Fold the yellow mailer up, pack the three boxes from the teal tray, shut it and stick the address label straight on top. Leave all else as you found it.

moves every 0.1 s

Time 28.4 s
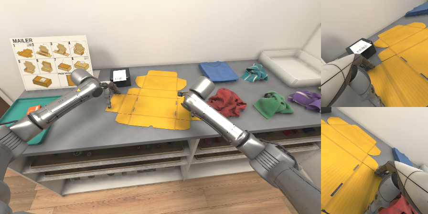C547 R542644385501600496515504599104t509490633i525613634m506615635r488613631e589614293 L434643401520598494485497401103t509510633i525390635m506385635r488387631e381599300 E509546

L498501494498501500500m498505501
Rm501495501 L500501498m499505501
Rm501494501
R500502498499500500500 Lm500505501
Rm501494501
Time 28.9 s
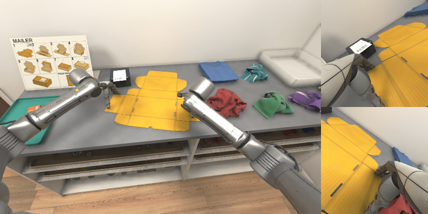C547 R542644385501600496515504599104t509490633i525612635m506615635r488613631e589615292 L434643401520598493485496401103t509510633i525390635m505386635r488387631e379598300 E509546

hold
Rm501493501
R501500498 Lm501506502
R502495497499500501500m500493502
R505491495500499503500m500494502
R513493490502497507500
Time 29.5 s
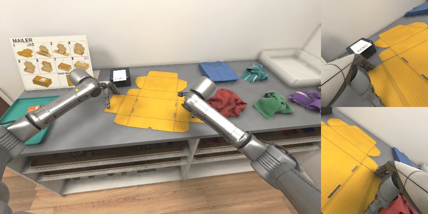C547 R542642383500600496515504599104t509490633i525612635m507608636r488613631e590615292 L434643401520598493485496401103t509510633i525390635m506387635r488387631e380598300 E509546

R521498485504495511500m500502499 Lm500506501
R525501483505494512500m500505499
R524502486505496510500
R521502491503498506500
R519502495
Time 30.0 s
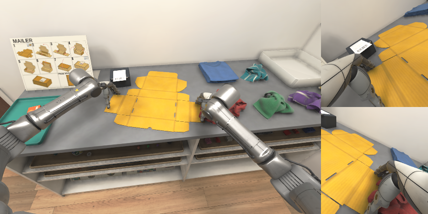C547 R552642377483599503507499600104t509490633i525612635m507612636r488613631e603620278 L434643401520598493485496401103t509510633i525390635m507388636r488387631e379598300 E509546

R518502498
R517501498
R511500499 Lm499504501
hold
Lm499503501
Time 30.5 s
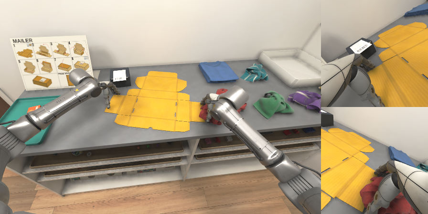C547 R559643377483599502507499600104t509490633i525612635m507613636r489613631e606620275 L434643401520598493485496401103t509510633i525390635m507388636r488387631e379598300 E509546

Rt501504501i500495501m500498500r500498500
Rt501507501i500492501m500495500r500495500
Rt502510501i500489501m500492500r500491500
Rt502510500i500490500m500490500r500490500
Rt502510500i500490500m500489500r500489500 Lm500502500
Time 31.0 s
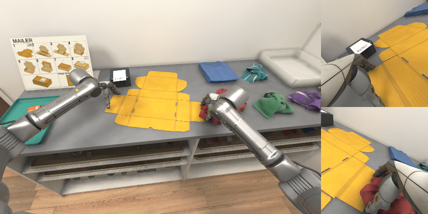C547 R559643377483599503507499600083t511501634i525599636m507603635r489603631e606620276 L434643401520598493485496401103t509510633i525390635m506388636r488387631e379598300 E509546

Rt502510500i500490500m500489500r500489500
Rt502510500i500490500m500489500r500489500
Rt501509500i500496500m500490500r500495500
Rt501503500i500497500m500495500r500495500 Lm499502501
Rt501503500m500496500r500496500
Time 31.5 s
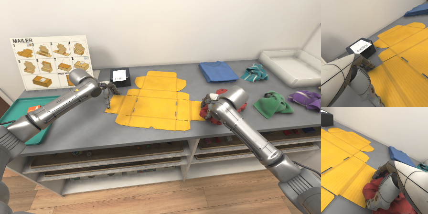C547 R559643377483599502507499600062t512511634i525589636m507590635r489591631e606620276 L434643401520598493485496401103t509510633i525390635m507388635r488387631e379598300 E509546

Rt500503500i500497500m500499500r500493500
Rt500509499i500495499m500497499r500493500
Rt501515499i499491499m500495499r500494500 Lm499501500
Rt501514498m500495499r500495500
Rt500511499i500493500m500494500r500495500
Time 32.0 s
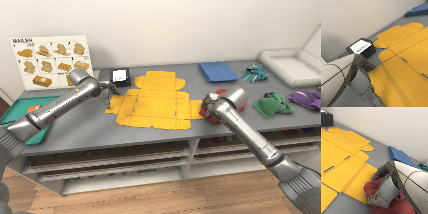C547 R559643377483599502507499600043t514523633i524580635m507585635r489583631e606620276 L434643401520598493485496401103t509510633i525390635m506388635r488387631e379598300 E509546

Rt500510499i500493500m500493500r500493500 Lm499501501
R501498499t500509499i500493499m500493500r500494500
R503490500t500509498i500494499m500493499r500493500
R505481502t500508498i500494499m500494499r500494500e507489508
R507476505t500507498m500494499r500494500
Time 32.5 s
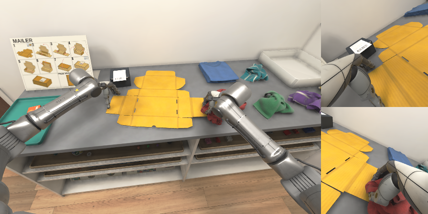C547 R560638378483599503507499600026t516532632i524571634m507577635r489574632e608618277 L434643401520598493485496401103t509510633i525390635m506388635r488387631e379598300 E509546

R509477506t500507499i500496500
R512480508t500507499i500496500m500495500r500496500
R516484510t500507499 Lm500500501
R520486513t500508498i499495499m500494499r500496500
R522488515t500509498i499495499m500494499r500496499
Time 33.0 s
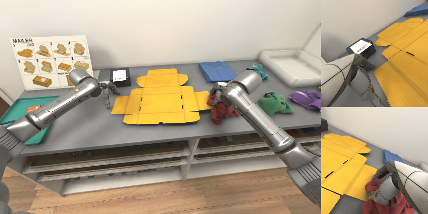C547 R567630383483599502507499600022t516533633i525568634m507574635r489570632e611611281 L434643401520598493485496401103t509510633i525390635m507388636r488387631e379598300 E509546

R522489515t500509498
R521490514t500509498i500496499m499494499r500497500 Lm499500500
R514493508t500509498i500496499r500497500
Rt500509498i500496499m500494498
Rt500510498i500496499m500494498r500497499 Lm499499500
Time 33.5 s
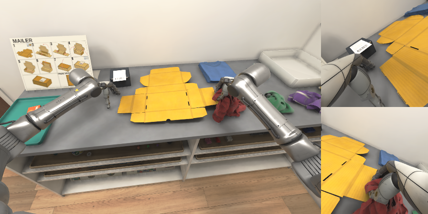C547 R575627388483599502507499600017t516535633i524564634m506572635r489566632e613607284 L434643401520598493485496401103t509510633i525390635m506388635r488387631e379598300 E509546

Rt500510497
Rt500510497i499496499m500494498
Rt500510497r500497500
Rt500510497
R499500500t500510497
Rt500510497i500496499m500494499
Rt500510497
Rt500511497
Rt501511497m499494498r500498499
Rt501511497i499496499r500497499 Lm500499500
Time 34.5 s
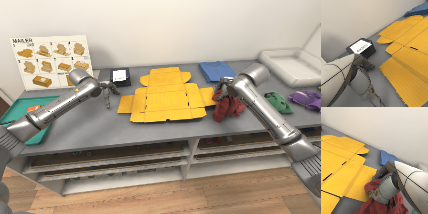C547 R574627388483599502507499600015t516535633i525562634m506570636r489564632e613607284 L434643401520598493485496401103t509510633i525390635m506388635r488387631e379598300 E509546

Rt501511497 L500496498
Rt501511497m500494498 L501486496
R497501496t501512497 L503481496500500500500t500497501i500499500m500501500r500502500
R490504489t501512497m500494498 L504486495t500498501i499500500m500503500
R484508485t501512497i500496499 L506493495501500500500t501496500i500502500m500504500r500504500
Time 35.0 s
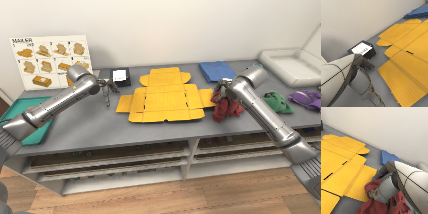C547 R572628386483599503507499600013t516536634i524562634m506569636r489563632e613608283 L435638399520598493485496401102t509508634i524389635m506389635r488389631e378596300 E509546

R482509484t501512497m500493498r500497500 L507498495502500500500t500495501i500501500m500501500
R482510485t501512496 L508501495502499500500t500486502i500506501m500504500r500504500
R483511486t501512496i499495498 L508502495502499500500t500499500i500502500
R484513486t501512496m500493498r500497499 L508501495t500500499i500504500m500505500r500504500
R486515486t501512497i499495499 L508501496502500500500t499502499i501500500m500501500
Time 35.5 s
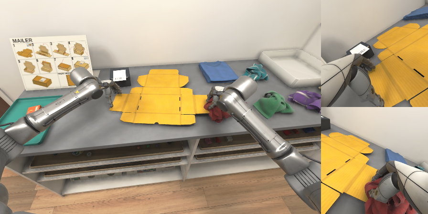C547 R563635379483599503507499600012t516537634i524561634m506568636r489562632e610615279 L439639397520598496486499401091t510502634i525395636m506394635r488394631e378599298 E509546

R487516487t501512496 L509501495502500499500t500488501i500506501m500504500r500504500
R487517487t501512496 L509501495502500499500t500499499i500501499e502504499
R490513490t501513496i499495498m500493498r500497499 L506500496502500500500t500501499i500502499m500504500e501502500
R495506494t501513496 Lt499503499i500497499m500501500
Rt501513496 Lt500501500i500501500m500501500
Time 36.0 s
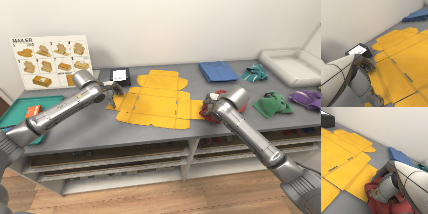C547 R558641374483599503507499600011t516536634i524560634m506567636r489561632e607620275 L441639396520598499486502401085t510499634i525397635m506398635r488397631e379600297 E509546

Rt501513496 L501500499
Rt501513496
Rt501513496
Rt501513496 L501502500
Rt501513496 L501508502
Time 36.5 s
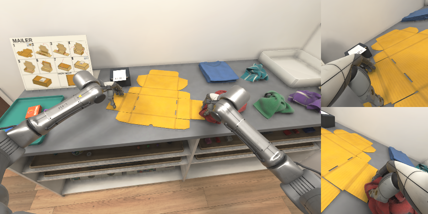C547 R558641374483599502507499600011t516536634i524560634m506567636r489561632e607620275 L442640396521598499486502401085t510499634i525398635m506398635r488397631e379601297 E509546

Rt501513496 L502512504500501500500
Rt501513496 L502514505
Rt501513496 L502510504
Rt501513496
R503501501t501513496 Lm500496501
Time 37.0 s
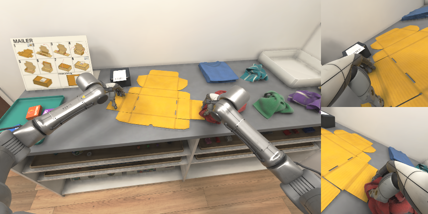C547 R558641375483599503507499600011t516536634i524560634m506567636r489561632e607620276 L442643399520598499485502401085t510501634i525398635m506402634r488397631e381602299 E509546

R509500502t501513496 L500508499
R513499503t501513496 Lm500495502
R516499503500500500500t501513496 Lt500497501m501494502
R518499504t501513496 Lm501493502
R518499504t501512496 Lt500497501
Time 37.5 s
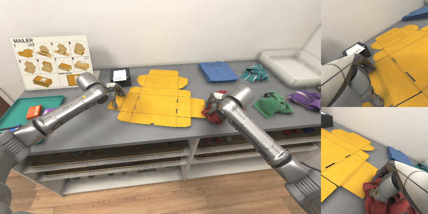C547 R564641376482598502506499600010t517538633i524562635m507566636r489560631e610619275 L443643399521598499486502401084t510500634i525398635m508400635r488397631e382602299 E509546

R519498505t501512496r500498500 Lt500497500m499493501
R520497508t501511497i499493498m500494498 Lm498493501
R518496511t501511497
R518495515t501511497i499493498 Lt500499500m498494501
R518494516t501511497r500498499
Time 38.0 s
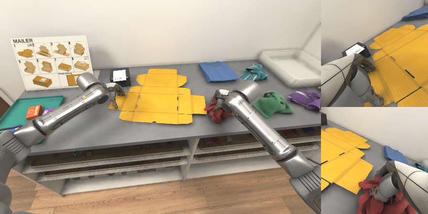C547 R571639382482598502507499600007t517540633i524561635m507565636r489559632e612615277 L443643399521598499485502401084t511498634i525398635m508398636r488397631e381602299 E509546

R518494516t501511497i499492498 Lm497495501
R515495513t501511497m499494498 Lt500501500
R510497507t501511496m499493497r500498500
Rt501512496i499491497r500497500 Lm497496500
Rt501512496
Rt501512496m500494498 Lt500502500m497497500
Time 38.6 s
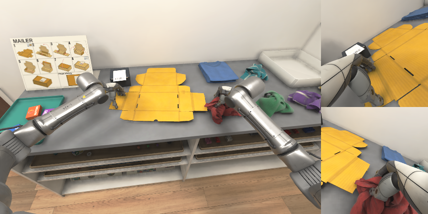C547 R575638386482598502507499600006t517540634i525561636m506564636r489557632e613612279 L443643399521598499485502401084t511498634i525398635m507396635r488397631e381602299 E509546

Rt501512496
Rt501512496
Rt501512496 Lt500503500m497498501
Rt501512496 Lm498499501
Rt501511496i498492497
Rt501511497 Lt499503499m498499501
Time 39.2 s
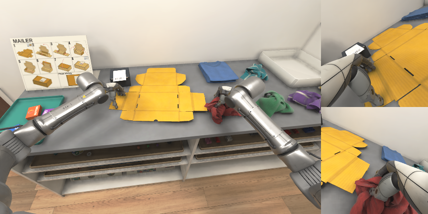C547 R575638386482598502507499600006t517540634i525561636m506563636r489557632e613612279 L443643399521598499485502401085t511499634i525398635m506397635r488397631e381602299 E509546

Rt501511497 Lt499504499m498499501
Rt501511497 Lm498500501
Rt501511497
Rt501510497i499493498
Rt501509497r500498499 Lm498500501
Rt501508497i499494498m500495498 Lm498501501
Rt500507498
Rt500506498i499495498r500498500 Lt499504500
hold
Rt501507498 Lm498501501
Rt501508498
Ri499494498 L497509497499500500500m498502501
hold
Ri499495498
Rt501508498 Lm498502500
Rt501507498i499495499
Rt501507498 Lm498503500
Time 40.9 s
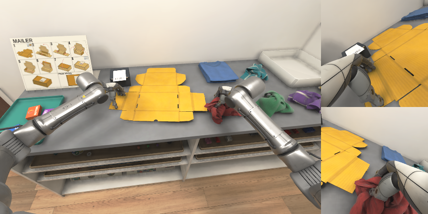C547 R575638386482598502507499600007t517539634i526560635m506563636r489556632e613612279 L443643399521598499485502401085t510499634i525398635m506397635r488397631e381602299 E509546

Rt501507498
Rt501506499i499496499m500496499 Lm498503501
Rt500505499
Rr500498499 Lt499505499
hold
Rt501505499 Lm498504501
Rt501504499i499497499
hold
Rr500498500
hold
Lt499504499
Rt501504499
R499501502 Lt500503499m499504501
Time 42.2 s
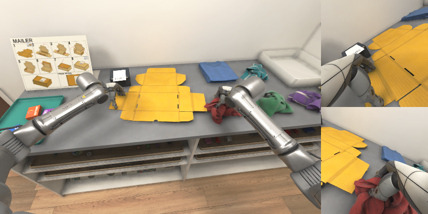C547 R575638386482598502507499600008t516537635i525560636m506562636r489554632e613612279 L443643399521598499485503401086t510500633i525398635m506398635r488397631e381602299 E509546

R493504506
R489505508 Lt500503500m499505501
R488505508 L498507498
R491504505 L501498497m498505501
R495502502 L506485497t500502500
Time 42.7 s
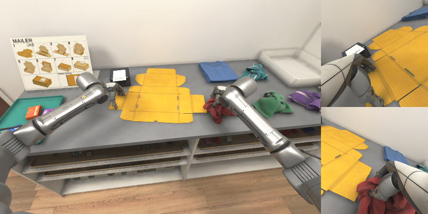C547 R571641389483599502507499600008t516536635i525559636m506562636r489554632e609613282 L443643399520598499485502401087t510502633i525398635m506398636r488397631e381602299 E509546

L520480497499502500500t500499501
L535483498500505500500t500497501m501498500
L548492497500507500500m502497499
L554496498500507500500t500498500m502497499
L556499497500507500500m501498499
